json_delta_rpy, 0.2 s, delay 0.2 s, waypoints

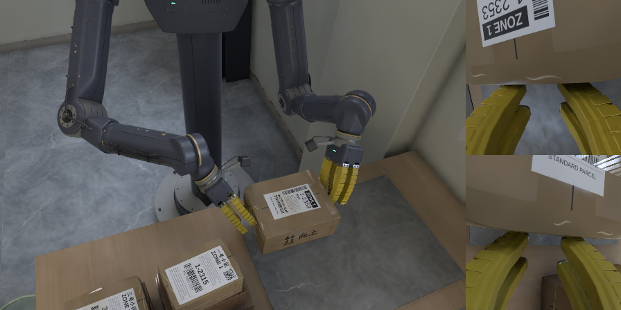R 629 103 103, 33 56 -77, 85 19 50, 31. L 574 337 110, 56 -21 -80, -83 -19 -53, 31. Camera 1136 16 957, -65 6 -76, 7 100 2

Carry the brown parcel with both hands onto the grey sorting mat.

{"right": {"position": {"x": 22.4, "y": 51.2, "z": -6.0}, "rotation": {"roll": 1.1, "pitch": 0.2, "yaw": -1.0}, "grip": 0.27}, "left": {"position": {"x": 34.0, "y": 31.1, "z": -9.0}, "rotation": {"roll": -0.4, "pitch": -0.3, "yaw": -2.0}, "grip": 0.27}}
